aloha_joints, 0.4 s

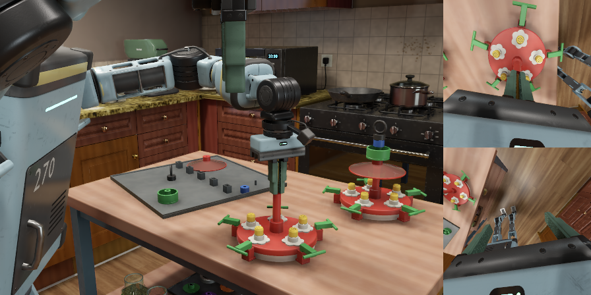R joints 140 45 -89 91 118 -115 52, 423 -266 423, 0 0 -100, 0 -100 0, 110. L joints 114 23 -104 81 101 -82 166, 536 121 139, 0 0 -100, -94 -35 0, 6. Torso joints 491. Base. Camera 399 -795 473, 2 97 -25, 100 -2 -2
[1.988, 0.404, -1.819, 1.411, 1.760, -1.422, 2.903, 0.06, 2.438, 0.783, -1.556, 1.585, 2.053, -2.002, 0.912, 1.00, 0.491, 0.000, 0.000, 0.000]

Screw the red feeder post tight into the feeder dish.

[1.980, 0.406, -1.807, 1.412, 1.750, -1.429, 2.765, 0.00, 2.439, 0.783, -1.556, 1.585, 2.053, -2.002, 0.912, 1.00, 0.491, 0.000, 0.000, 0.000]
